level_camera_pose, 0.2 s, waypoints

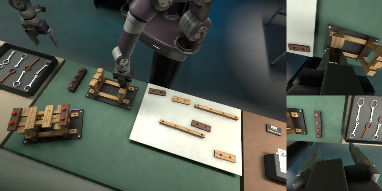R -490 596 629, 0 100 0, -100 0 4, 94. L -66 698 440, 1 100 0, -97 1 23, 30. Base. Camera 819, 5 88 47, 100 -5 0
R377649407500600500400500504094 L484675360501600500403501523030 B500500500

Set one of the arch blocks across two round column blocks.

R378649407 L481675363500600500404500528022
